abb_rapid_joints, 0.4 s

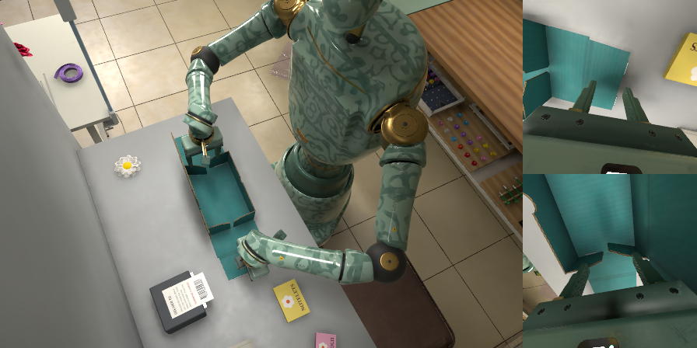R joints 64 19 -60 100 112 -141 37, 469 -78 79, 1 0 -100, 99 -11 1, 77. L joints 77 51 -81 95 109 -95 -116, 505 265 41, -1 -11 -99, 13 99 -11, 48. Torso joints 290. Base. Camera 688 478 1117, -30 -36 -88, -85 51 8
T_ROB_R: MoveAbsJ [63.6,19.4,-59.7,100.3,112.0,-140.8,36.6], vmax, fine, tool0;
T_ROB_R: g_MoveTo 77.4;
T_ROB_L: MoveAbsJ [77.3,50.8,-81.3,94.9,109.1,-94.7,-115.9], vmax, fine, tool0;
T_ROB_L: g_MoveTo 48.4;
Set_torso [290.2];
Set_base [0.0,0.0,0.0];

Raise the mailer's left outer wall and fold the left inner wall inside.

T_ROB_R: MoveAbsJ [62.1,19.1,-59.5,100.2,110.4,-140.4,35.7], vmax, fine, tool0;
T_ROB_R: g_MoveTo 78.6;
T_ROB_L: MoveAbsJ [74.9,49.4,-81.2,92.7,106.5,-92.3,-117.7], vmax, fine, tool0;
Set_base [0.2,0.0,0.0];
